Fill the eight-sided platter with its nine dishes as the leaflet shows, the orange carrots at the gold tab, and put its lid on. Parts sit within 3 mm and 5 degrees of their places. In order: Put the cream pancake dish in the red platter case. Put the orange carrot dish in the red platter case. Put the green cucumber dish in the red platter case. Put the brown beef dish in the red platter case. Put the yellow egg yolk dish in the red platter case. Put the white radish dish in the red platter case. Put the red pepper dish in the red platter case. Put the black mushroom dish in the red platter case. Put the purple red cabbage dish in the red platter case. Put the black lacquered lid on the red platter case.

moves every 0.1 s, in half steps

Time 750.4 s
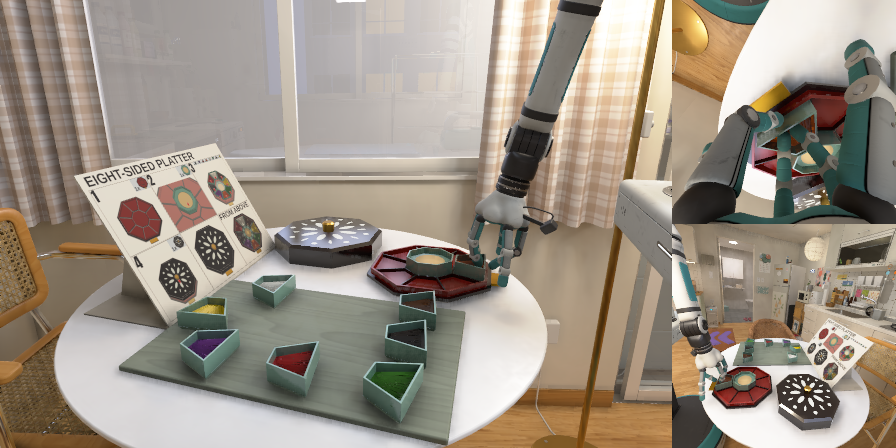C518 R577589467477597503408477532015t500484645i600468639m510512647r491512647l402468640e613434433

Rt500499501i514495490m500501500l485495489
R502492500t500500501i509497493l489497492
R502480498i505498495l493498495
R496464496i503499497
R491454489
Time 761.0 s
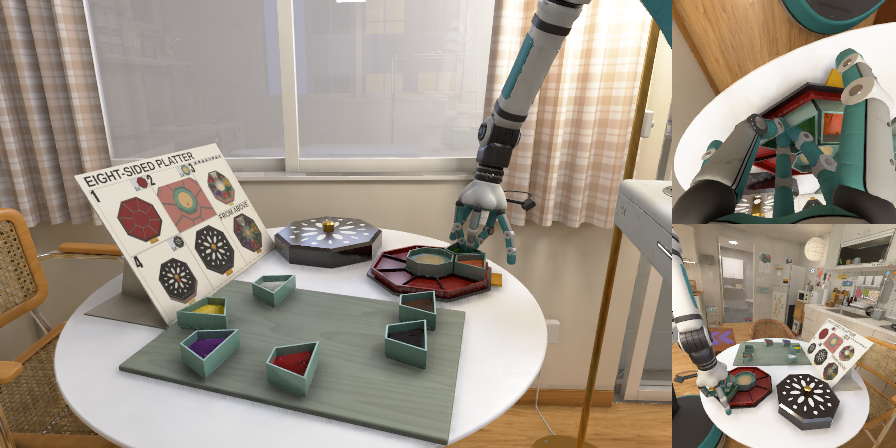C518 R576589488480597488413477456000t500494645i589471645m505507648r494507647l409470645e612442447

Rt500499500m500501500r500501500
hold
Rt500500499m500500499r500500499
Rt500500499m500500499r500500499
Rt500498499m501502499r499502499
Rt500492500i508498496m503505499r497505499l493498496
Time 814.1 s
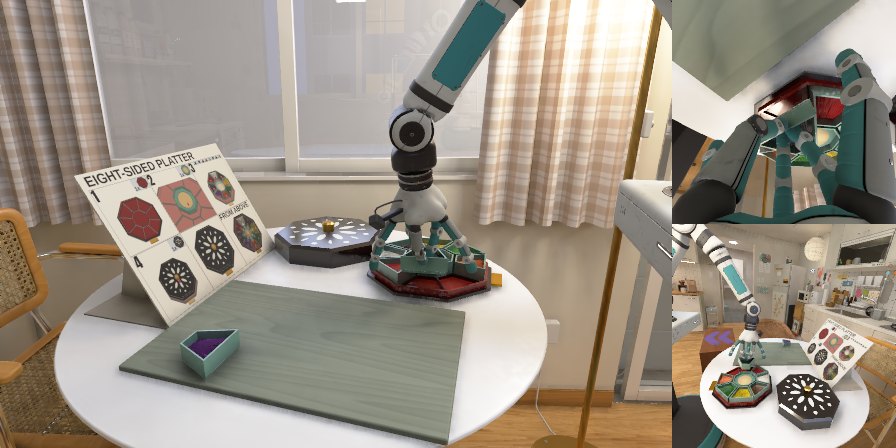C518 R541579449515598515531481593000t500494645i589471645m505507647r494507647l411471645e590438417

hold
R500510500502500500500
R500520500504502502500
R500526500
R502524498502502500500
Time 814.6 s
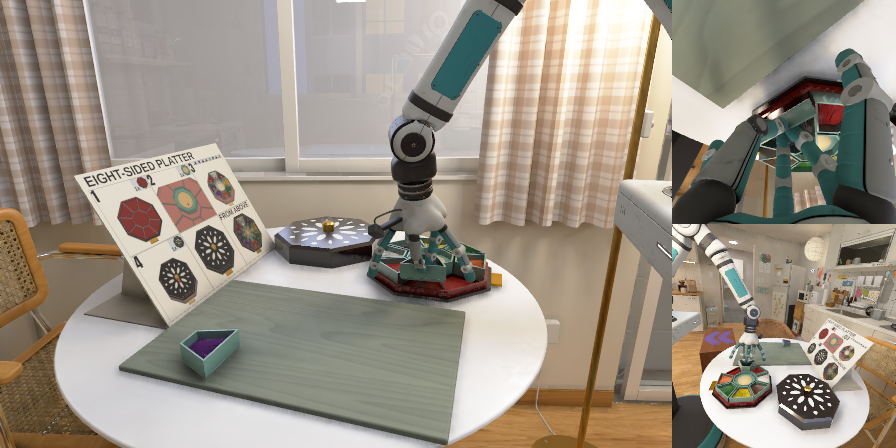C518 R541583449514598517532479593000t500494645i589471645m505507647r494507647l411471645e588440417

R502520500t499526479m483475477
R502516500t499526480r517478480
R502512500t499526480
R502510500t499526480m483474477
R502508502t499526480
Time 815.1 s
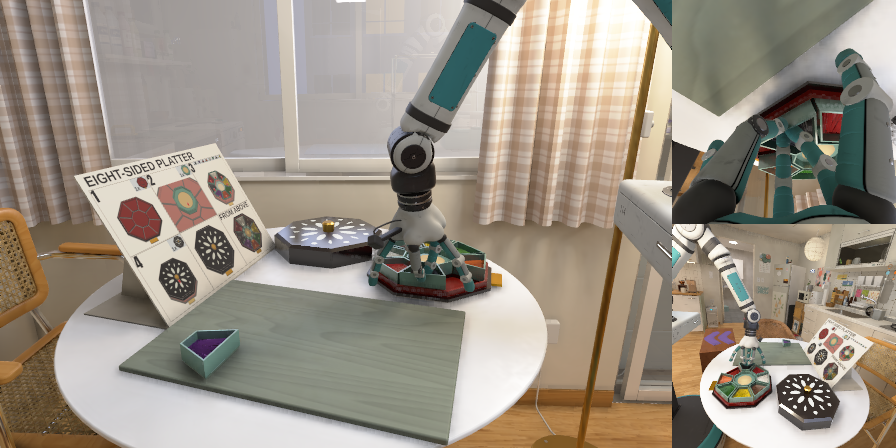C518 R541588449515597518532479592000t500494645i589471645m505507647r494507648l411471645e585442418

R502508500t499526480
R502506500t499526479
R502502500t499526479
Rt498526479
Rt498526479
Rt498526479m483474476
Rt498526479
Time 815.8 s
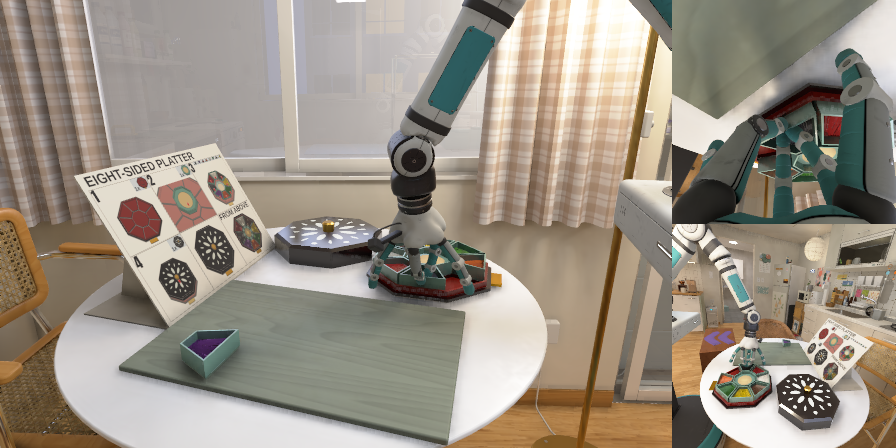C518 R541589449514597518532479592000t500494645i589471645m505507647r494507648l411471645e584443418

Rt499520485m487479483r513483485
Rt500507496m495492495r505494496
R502498500t500499500m500501500r500501500
hold
Rt500500499m500500499r500500499
Rt500500499m500500499r500500499
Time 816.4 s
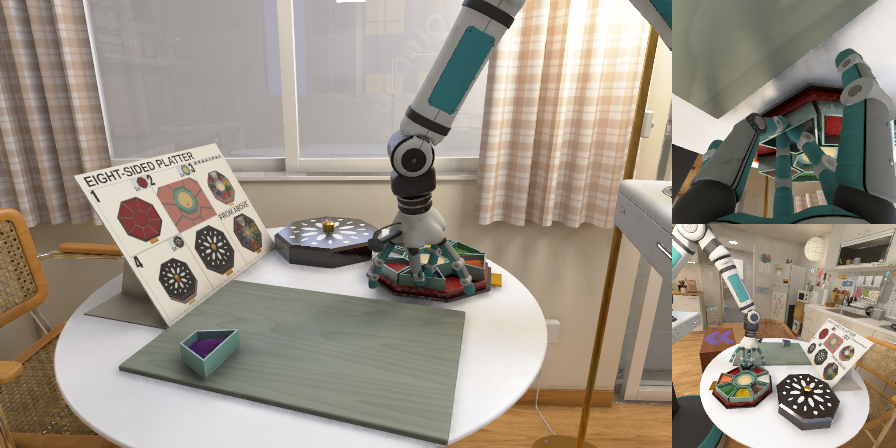C518 R541589449515597517532479592004t500492646i589471645m506509647r492509648l411471645e584443418

Rt500498499m502501499r499501499
Rt500493500i508498496m504505499r497504499l492497496
Rt500491501i515495491r498504499l487496492
Rt500494501i516495490l487496492
Rt500498501i514495490m501501501l487496491
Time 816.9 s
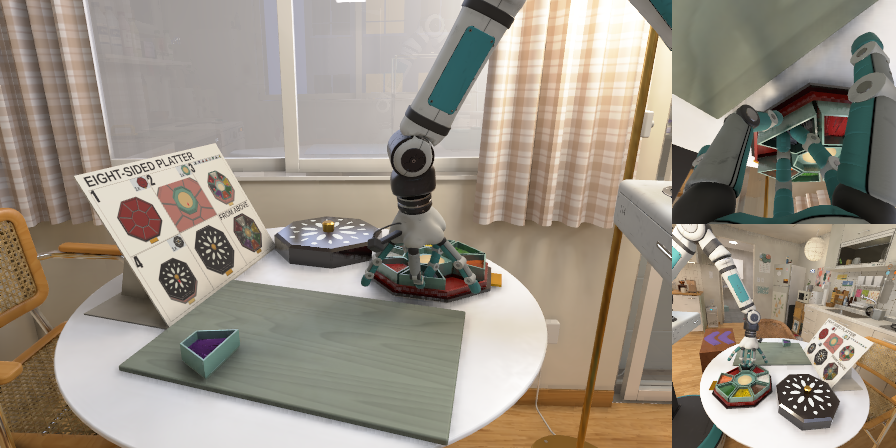C518 R541589449515597517532479592017t500484646i604466636m510513646r490513647l398467638e584443418

R502490500i509497493l490497493
R502480500i506498495r501500499l492497493
R498464498500498502500i504499497r501500500l495498496
R490454493500494502500l497499497
R473462482500484500500i501500499
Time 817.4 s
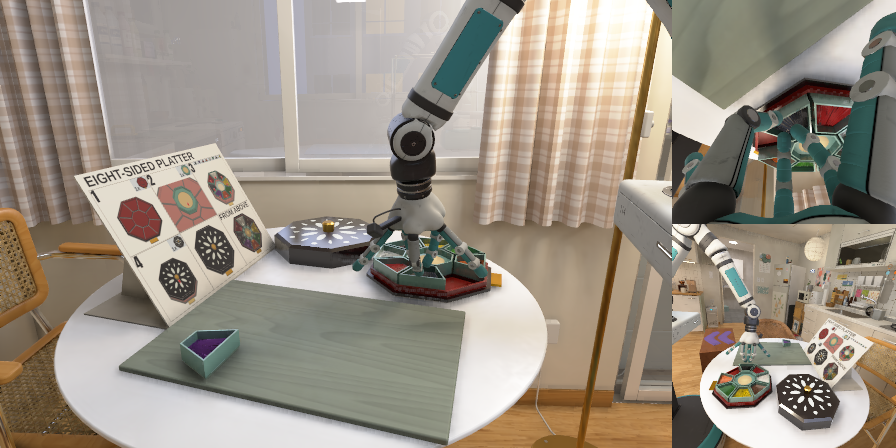C518 R540583448513597518530479593017t500484647i613463629m510513647r490513647l388463630e588439416

R454480469498474498500
R432492456498464498500
R417496445498456500500i503499497
R409498439498450500500
R407498437498448500500i503499497
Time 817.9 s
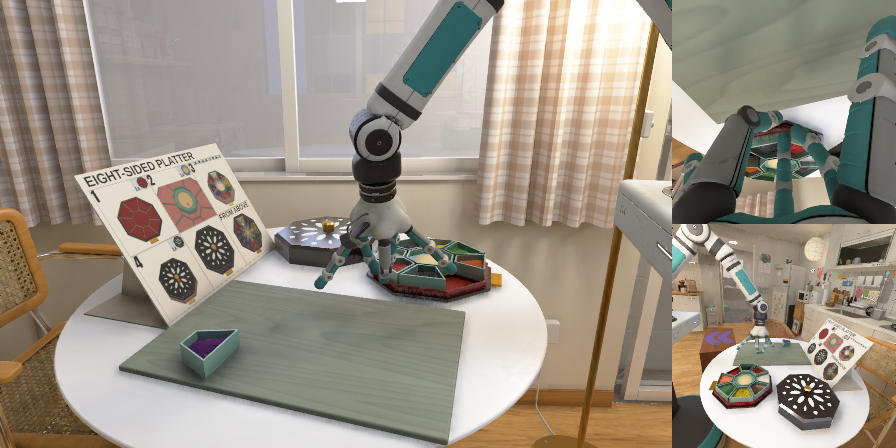C518 R521580436508598521496480598017t500484647i611464631m510513647r491513647l388463629e582442410

R407500439498448500500
R407500439498450500500
R407500439498450500500
R407498439498448500500
R407500441498448500500
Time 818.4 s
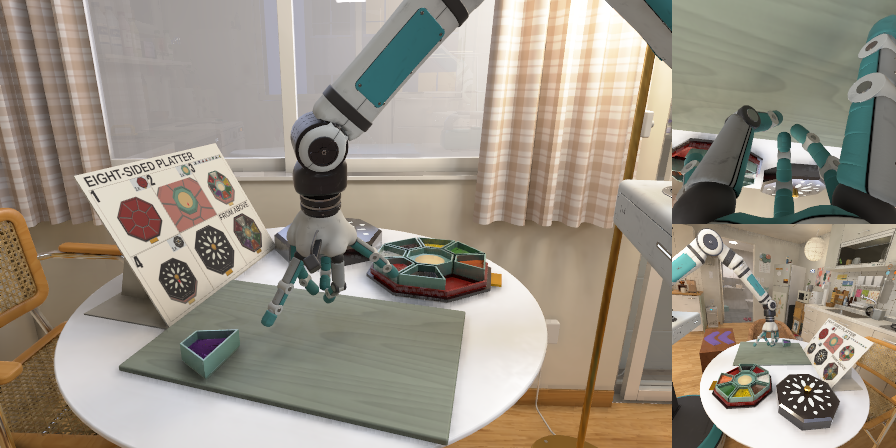C518 R492580417499598521446481582017t500484647i612464630m510513647r491513647l388463629e571451402

R407502441498448500500
R405502439500448500500
R407502439500450500500
R411504441498452502500
R419504447498454502500
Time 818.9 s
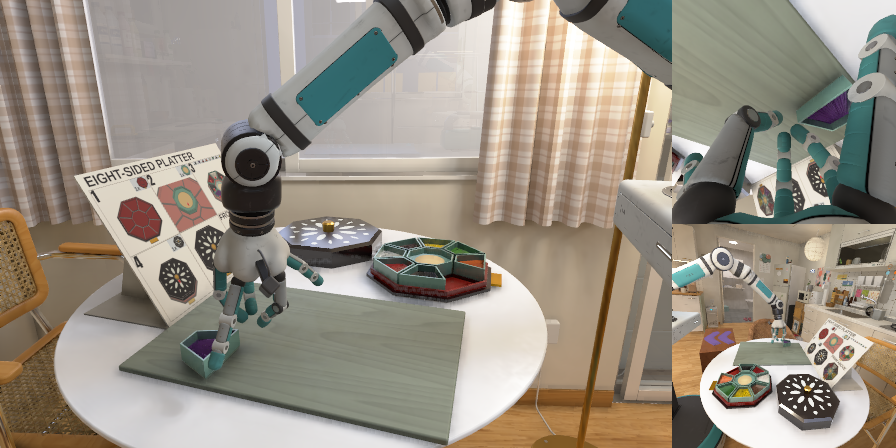C518 R469582402491598518417483553017t500484647i612464630m510513647r491513647l388463629e560464395

R436502458500464500500
R456500471500474500500
R475498485500486502500
R490498495500494502500
R500498500
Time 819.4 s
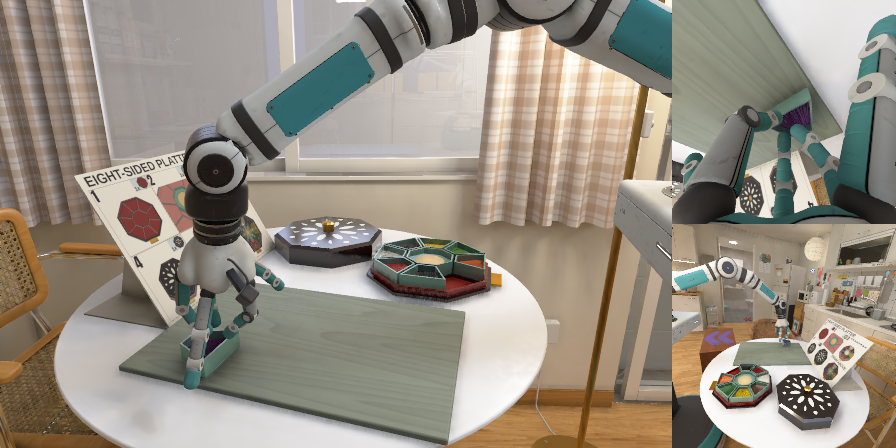C518 R458582395488598516408483534017t500484647i612464630m510513647r491513647l388463629e555473392

hold
hold
R502502500
R502510500498500502500
R504524500
R504532502t500502500i501500499m498498500r501498500
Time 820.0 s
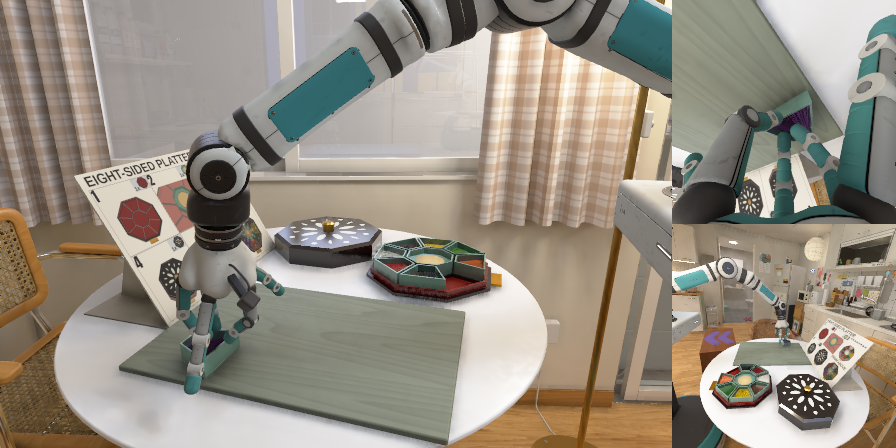C518 R458584394487598516408482534017t500484647i612464630m510513647r491513647l388463629e555474392

R502528502t500505500m496495500r503495500
R502514502t500505500
R504504500t500505500i502499498m496495499r504495499
Rt500505500m496494500r504495499
R502498500t500505500m495494502r505494502
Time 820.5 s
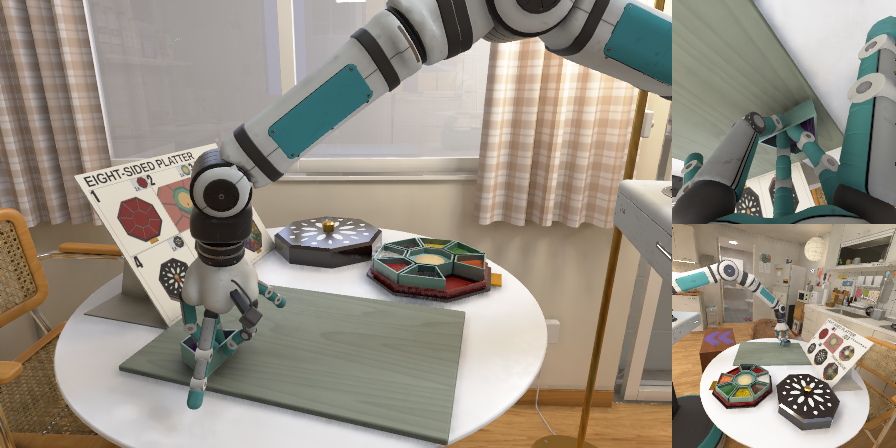C518 R458589394487598516408482534004t500491647i612464631m506508648r493508648l388463629e554476392

Rt500504500m496495501
Rt500512492i499500500m492490490r509491490l502501502
Rt500522483i496501503m486481480r515482480l504502504
Rt500529475i494502505m482477473r519477473l506502505
Ri495502504m484478477r518478477l506502505
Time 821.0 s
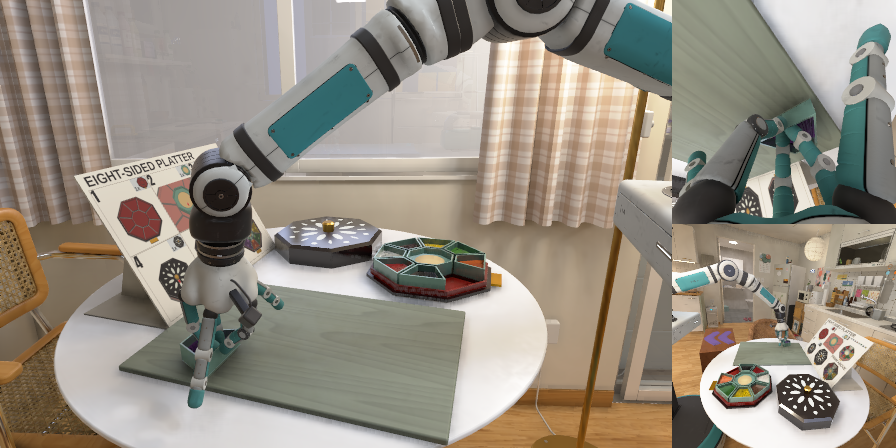C518 R458589394487598515408482534000t500494646i605466636m504506648r494506648l391465633e554476392

R504498502t500526479i496501503m485478479l506502505
R504492502i498501501m485478480l506502505
R502480502t500525480l506502504
R502456502i501500499l506502504
R504436502l507502504
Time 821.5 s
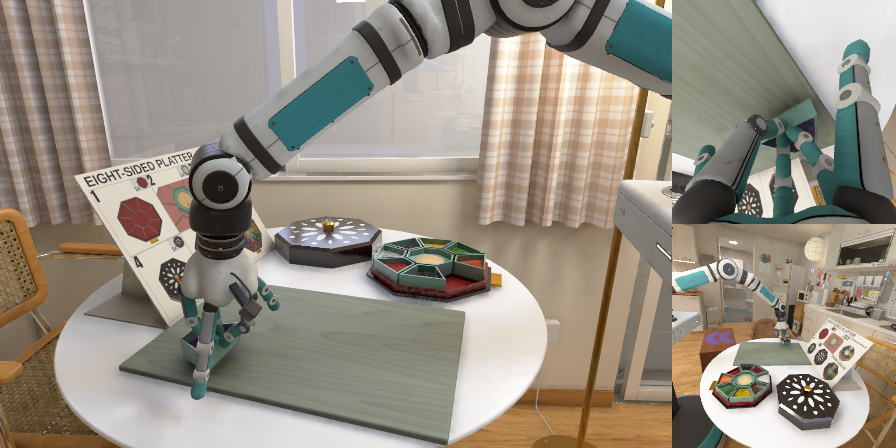C518 R458587395487598515408482534000t500495645i597469642m505507647r494507648l400468639e555474393

R516432507500504500500l507502504
R529444516500506500500m485479481l507502504
R551466527500510500500
R572484538500514500500r517477477l504501502
R590494547500518500500
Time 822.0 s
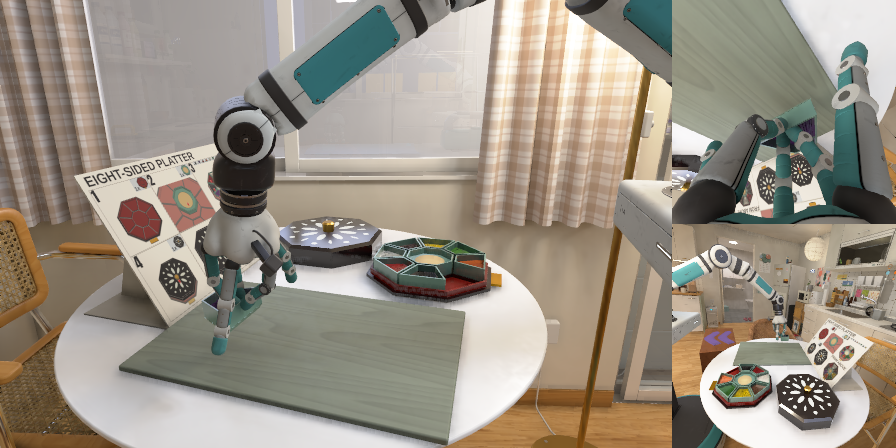C518 R466574399488598516410482539000t500495645i595469643m505507647r494507648l408470644e563460395

R599496552500520500500
R605498554500520500500
R605498554500522500500
R605498554500522500500
R605498554500522500500
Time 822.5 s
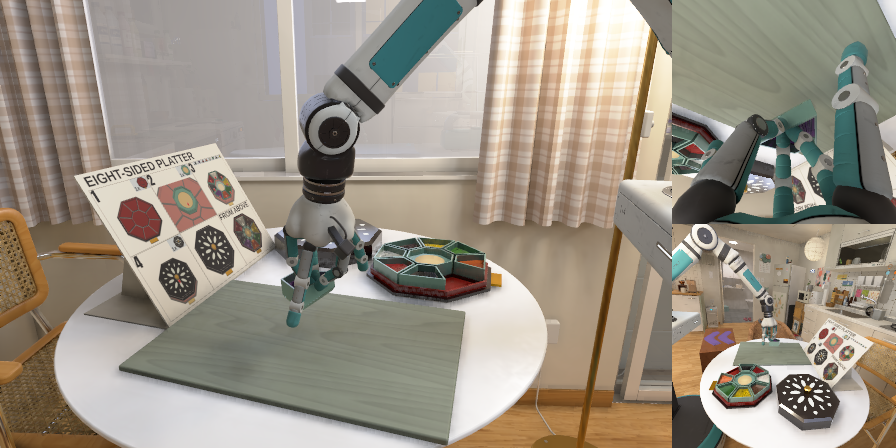C518 R495574414490598518420482557000t500495645i595469643m504507647r494507647l410471645e578445401

R605500556500522500500t500525479m486479482
R605502556500520498500
R605504554500520498500
R605504554502522500500
R605508554502522500500m486480483r518476477
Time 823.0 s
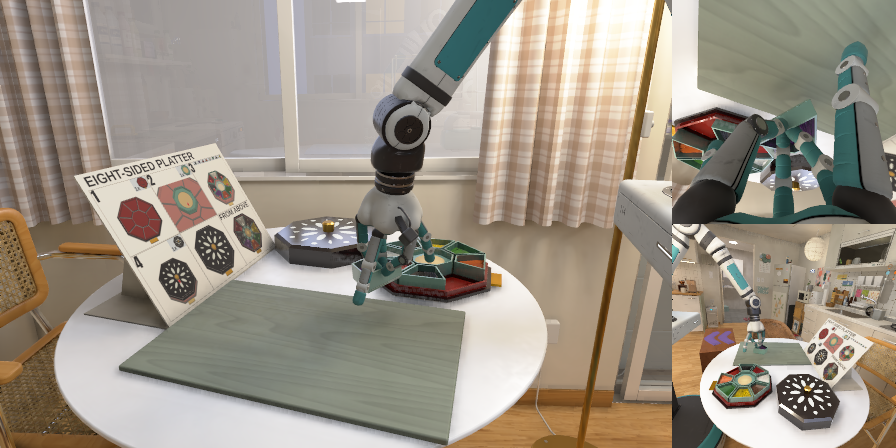C518 R523575429494598520433481572000t500495645i595469643m504507647r494507647l410471645e592436406

R605510554500522500500
R605510554500522500500
R605508554500520500500
R601508552502520498500
R593508549502520498500
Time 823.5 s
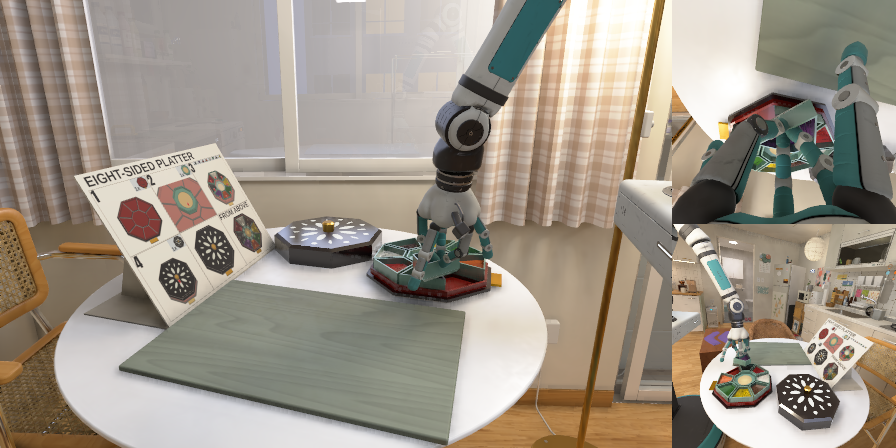C518 R551578444498598520448481584000t500495644i595469643m504507647r494507647l410471645e603431411

R574508538502516500500
R553506527500510500500m487480483r518476476
R529502516
R514500507502502500500
hold
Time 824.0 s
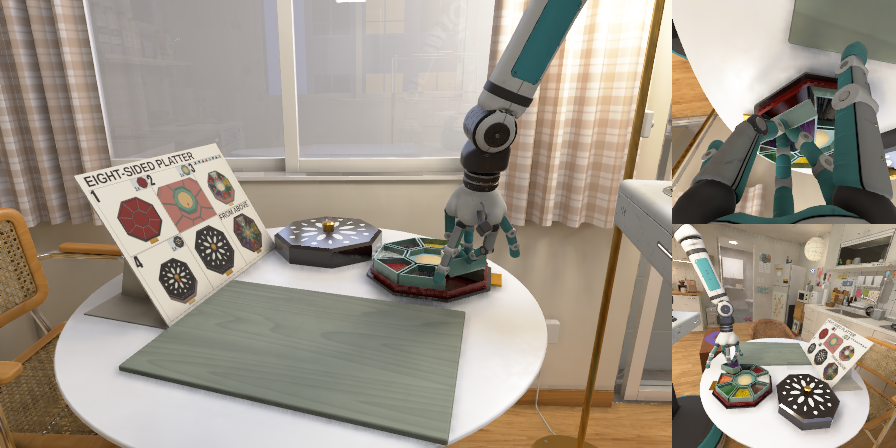C518 R563580450499598521456481588000t500495644i595469643m504508647r494507647l410471645e607430414

hold
hold
Rt500524480m487480484r519475475
R502500502
R502508502502498504500
R500518502504494508500
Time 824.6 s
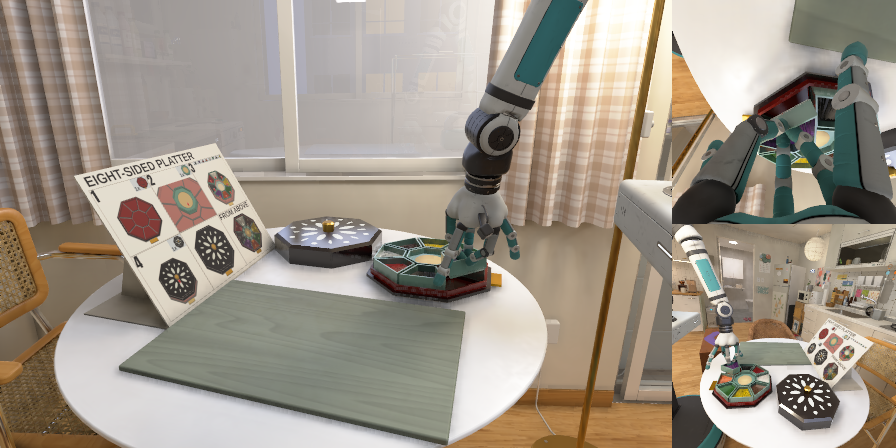C518 R563582450497597522455479587000t500495644i595469643m504507647r494507647l410471645e607430414

R500522500504492508500
R500522498504494506500
R502520498
R502516498
R502512500m487481485
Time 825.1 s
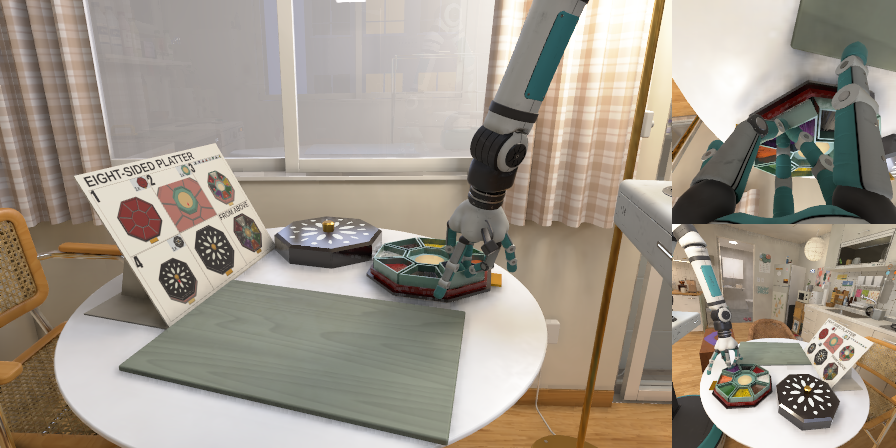C518 R563587450493597524453476585000t500495644i595469643m504507647r494507647l410471645e602432417

R500508500
R502506502
R502506500
R502504500
R502502500
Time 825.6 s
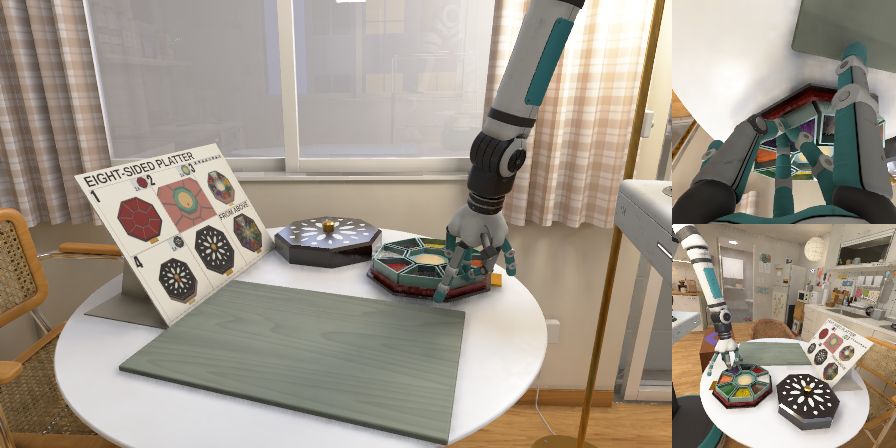C518 R563589450493597524453475585000t500495644i595469643m504508648r494507647l410471645e600433418

hold
Rm488481485r519475474
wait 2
Rt500513491i502499499m494490494r511486489
Rt500501500i501500500m499500500r500500501
R502498500t500499500m500501500r500501500
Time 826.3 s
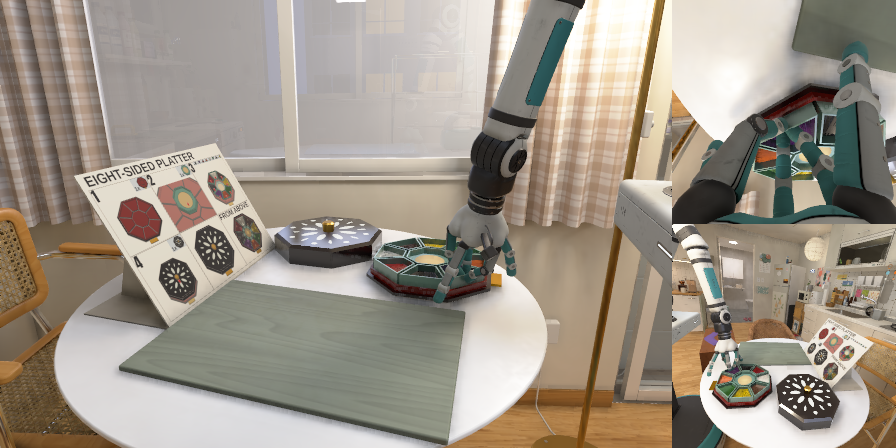C518 R563589450493597524453475585001t500494645i596469643m505508648r493508648l410471645e600433418

Rm500500499r500500499
Rt500500499m500500499r500500499
Rt500499499i502499499m501500499r500500499l499500499
Rt500495500i505498497m503504499r499503499l495498497
Rt500491501i510497493m503504499r498504499l487496493
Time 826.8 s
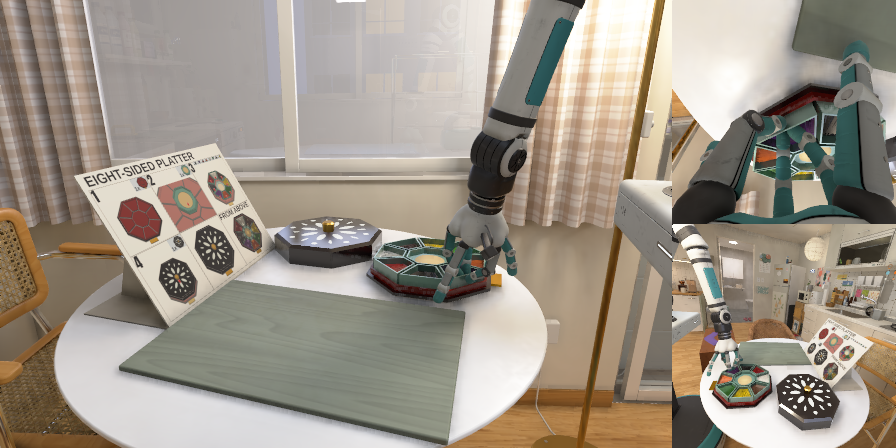C518 R563589450493597524453476585009t500489645i597469642m507511647r491511647l407470643e600433418

Ri513496490l487496492
Rt500496501i510497492m502501500r499502500l487496491
Ri506498495m501501500r500501500l489497492
R502492500t500496501m503503500r498504500l492497493
R500480502t500492501i504498497m505506500r496506500l496498496
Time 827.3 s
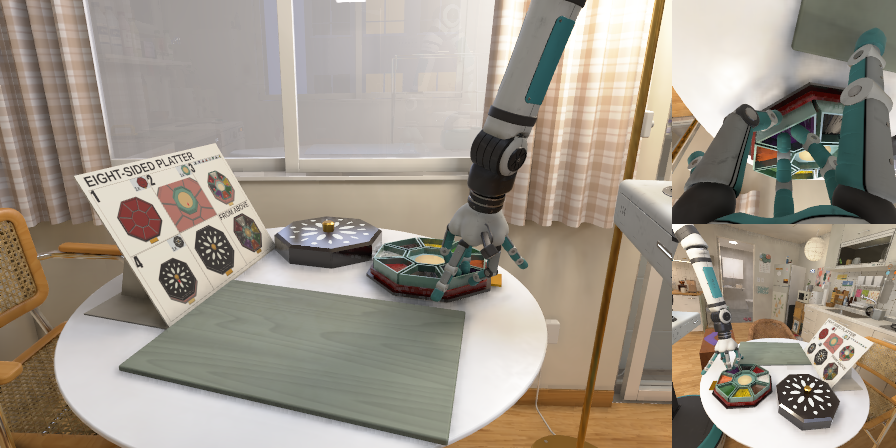C518 R563589450493597524453476585018t500483646i605466636m510514647r490514647l390464632e600433417

R498460506t500490500m506508500r494509500l497499497
R493442512498500500500t500489500i504499497m507509500r493509500l498499498
R479438525496500500500t500491500i506498495m506508500r494508500l497499497
R461444544494500498500l496499496
R442462565494502498500l496499496
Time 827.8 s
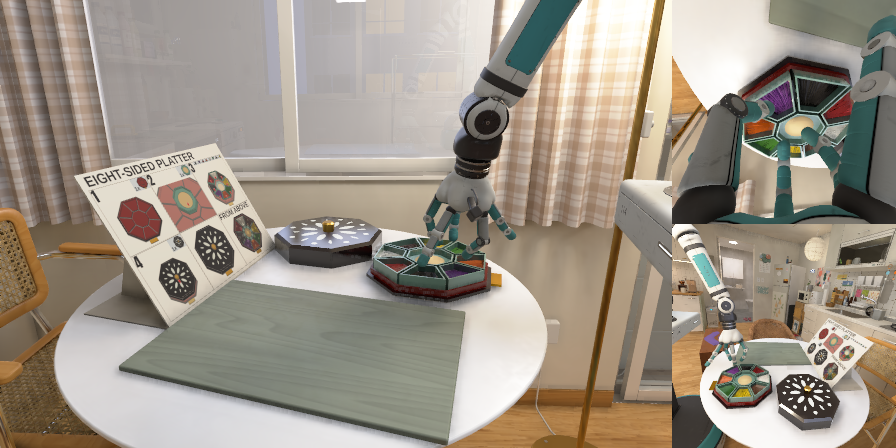C518 R556574457494598521453478586048t500468647i612464630m519525647r481526647l390464632e610429414

R427482582492502498500
R419496592492502498500
R417500593492502498500l497499497
R419500594492502498500
R421500592492502498500l496499496
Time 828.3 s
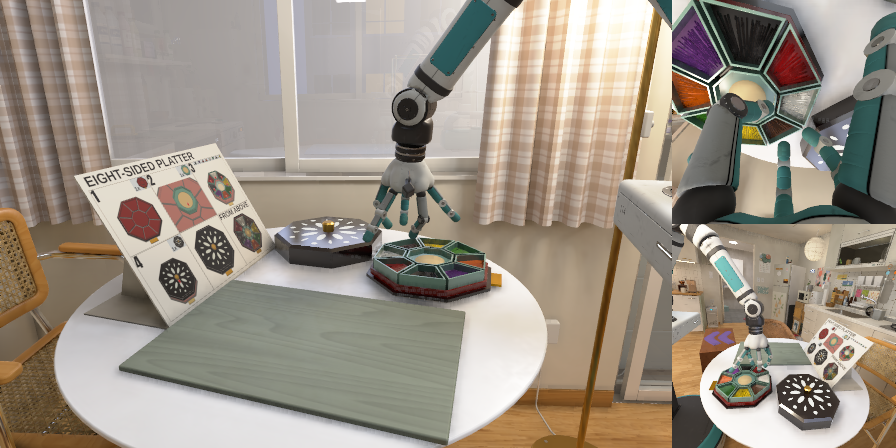C518 R534573481497599513455487588049t500467647i613463629m519526647r481526647l390464631e596438428

R421500590492502500500
R423498588492502500500
R425498584494502500500l497499497
R429500580494502500500
R436502573494502500500
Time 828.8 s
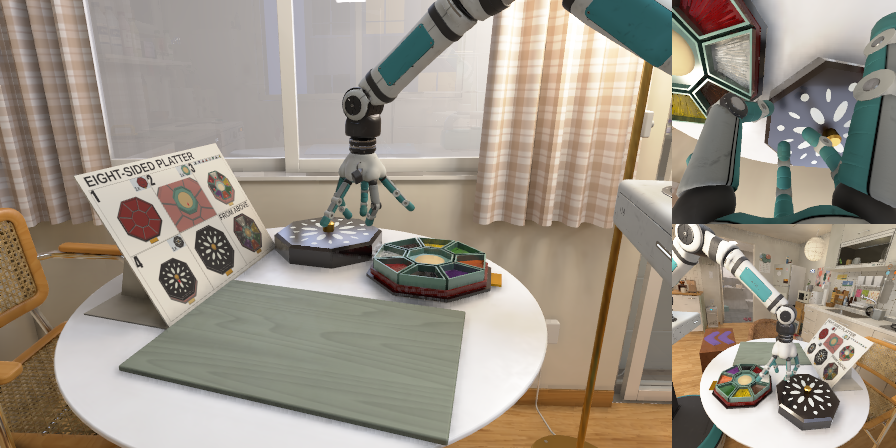C518 R514574503499600505456495590049t500467647i613463629m519526647r481526647l389464630e582456443

R440502567496500500500
R447502561496500500500
R451502555496502500500
R457502550496502500500
R464502542
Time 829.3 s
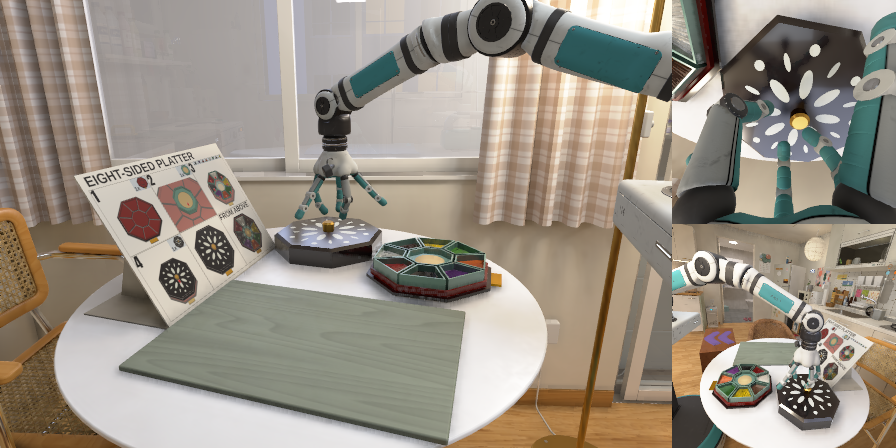C518 R501575517501600501457500590049t500467647i613463629m519526647r481526647l388464630e573478453

R472502532498500502500
R481500521
R489500511500500500500
hold
hold
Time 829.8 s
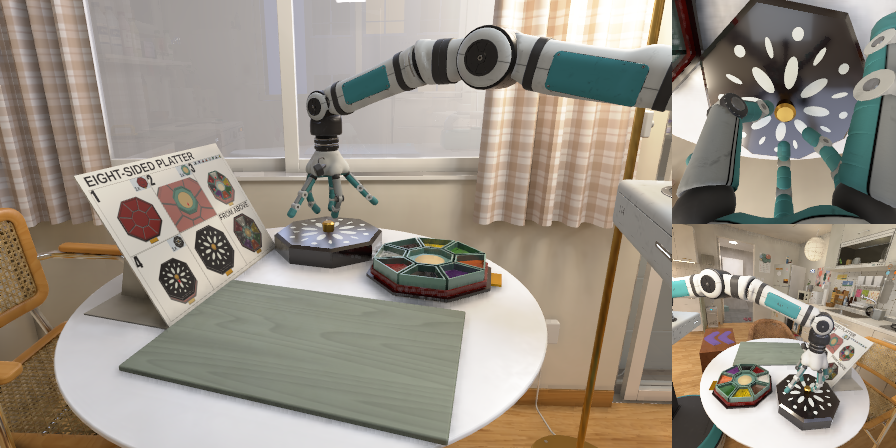C518 R496576523501600499457501590049t500467647i613463629m519526647r481526647l388464630e570491457

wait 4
R500498498
hold
hold
hold
R502502496
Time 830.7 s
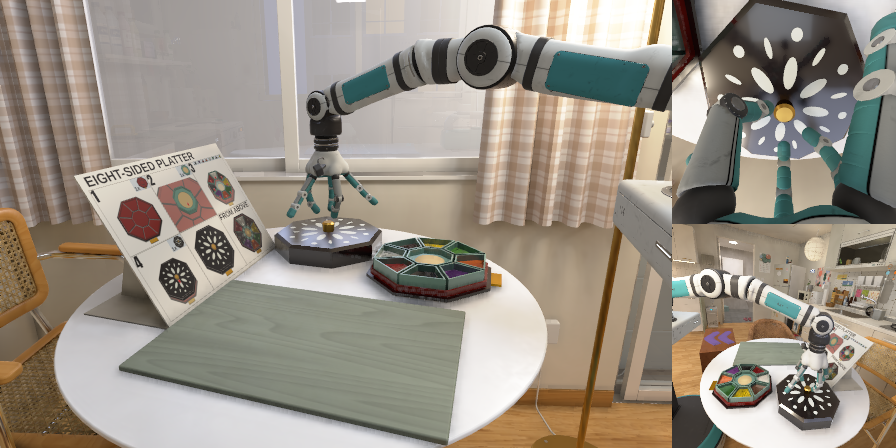C518 R496576523501600500457501590049t500467647i613463629m519526647r481526647l388464630e570491456

R502506494
R500518492500500502500
R500528494
R502534496
R502532498t500503500m499498500r501498500l499500499
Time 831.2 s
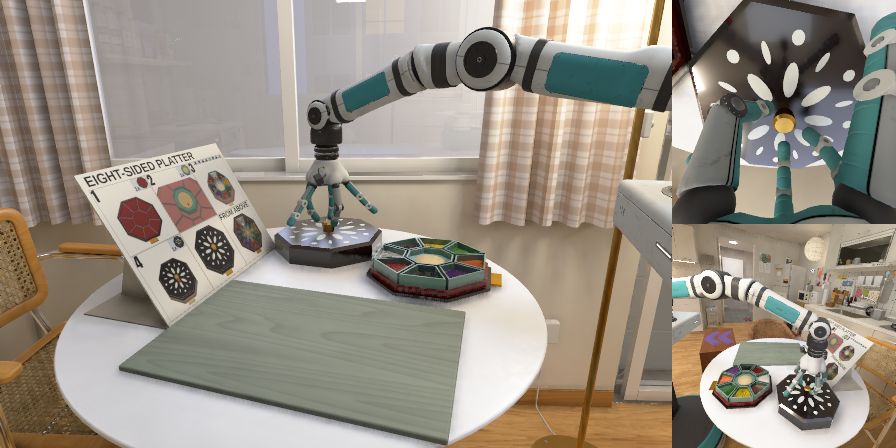C518 R496582521500600499457501590049t500467647i613463629m519526647r481526647l388464630e570492456

R502522498t500506500m497496500r503496500
R500512498m497496500r503496500
Rt500506500m497496500r503496500l498499498
Rt500506500m497496500r503496500
Rt500506500m497496500r503496500
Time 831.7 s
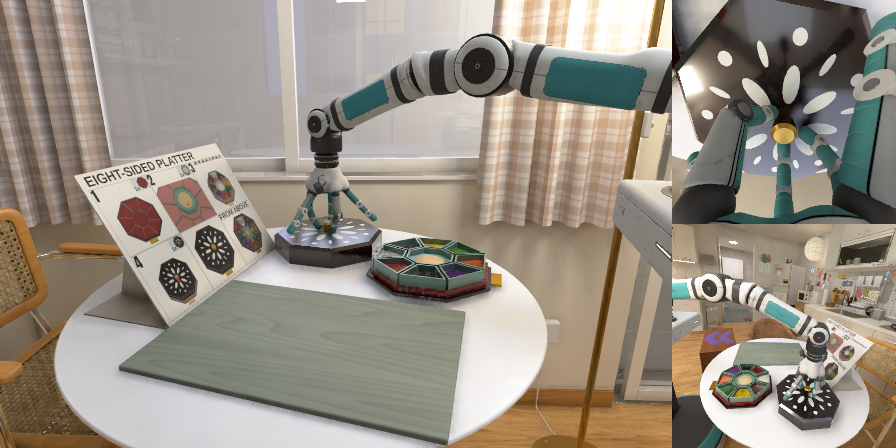C518 R496585521500600499457500590037t500475647i613463629m516522647r484522647l389464631e569494457

Rt500506500m496496500r503495500
Rt500506500m496495500r504495500
Rt500502500m496495500r501499500
Rt500507496i499500501m497495497r504495497
Rt500518489i496501504m491487491r510486491l502501502
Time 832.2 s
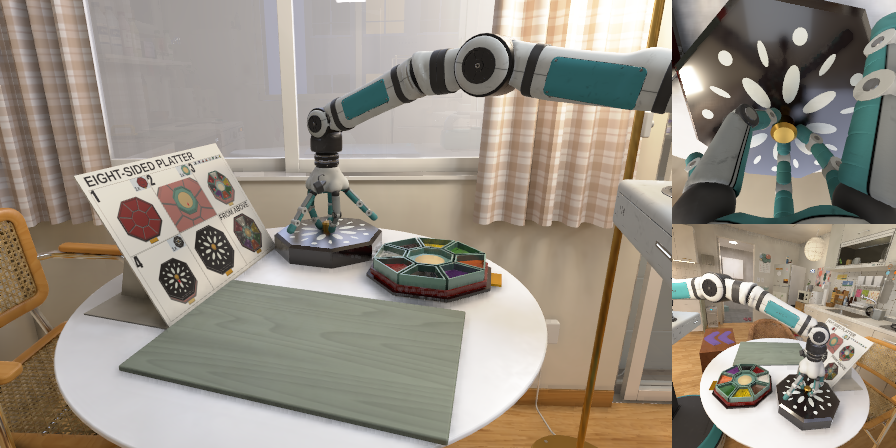C518 R496585521500600500457500590027t500480648i613463629m513517648r486518648l388464630e569494457

Rt500523486i494502505m488484488r513482488l505502505
Ri493502506l508503507
Rt500521487i494502505l507502506
R502488498i494502505l506502505
R502478498i494502505l505501503
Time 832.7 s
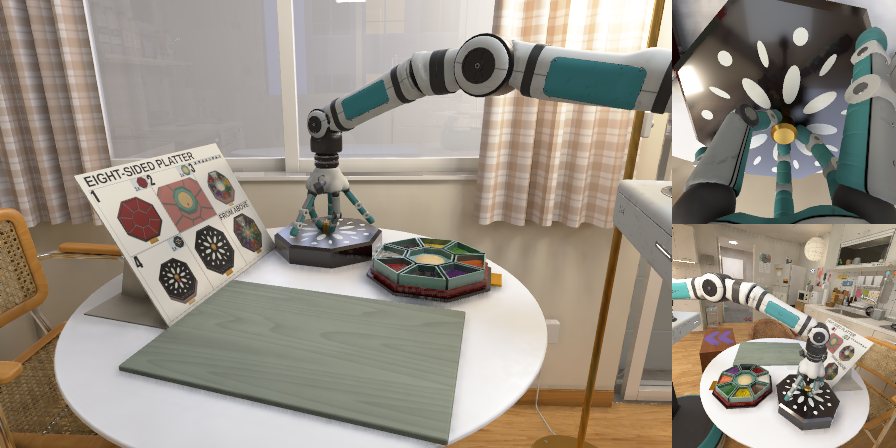C518 R496585521500600499457500590024t500482646i605466636m512517647r487517647l396466637e569494457

R504454498t500522486m488483488r512482488l503501502
R506434494t500525483m487481486r514480485l502501501
R515428489t500527481m485479484r515478484l504502503
R525440479t500528480m485478483r516477483l505501503
R538462470l504501502
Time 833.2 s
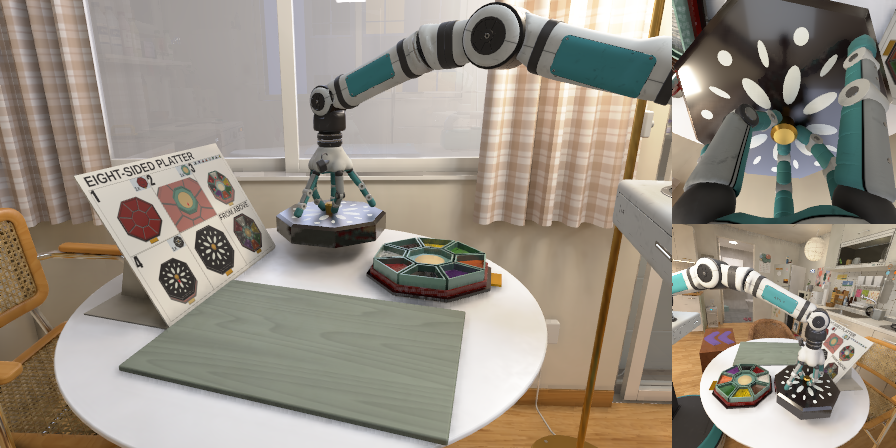C518 R498572519500600500457500590023t500482646i600467640m512517646r487517647l403469642e572481454

R546482461l502500501
R555494453l502501501
R561496447
R567496442
R574496438l502501501
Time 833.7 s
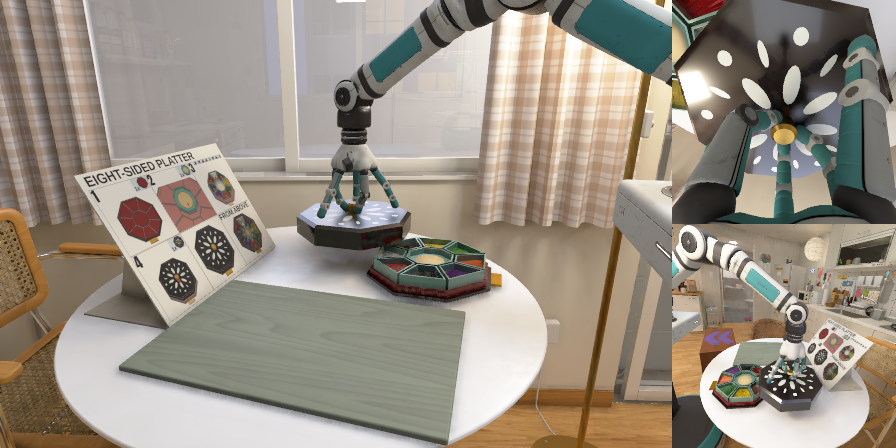C518 R511570508500600500457500590023t500482646i600467640m512517646r488517647l406470643e581460446

R580496432
R584498429500500500500
R586500427l502500501
R586500427
R584502429
